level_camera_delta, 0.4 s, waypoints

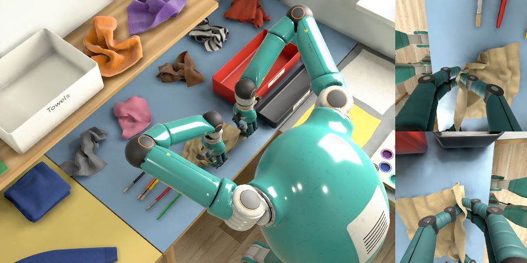R 113 1560 1084, 2 100 -3, 75 -3 -66, 0, tips 0 -5 143, 12 6 145, -12 6 145. L -1 1560 955, 1 100 -1, -76 1 65, 0, tips 0 5 143, 12 -8 145, -12 -7 146. Base. Camera 1614, -3 82 57, 100 4 0

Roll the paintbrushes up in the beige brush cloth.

R516525487t500509495i500491496m500491496 L516525487501500500501t500492497i500506498m500508497 B500500500
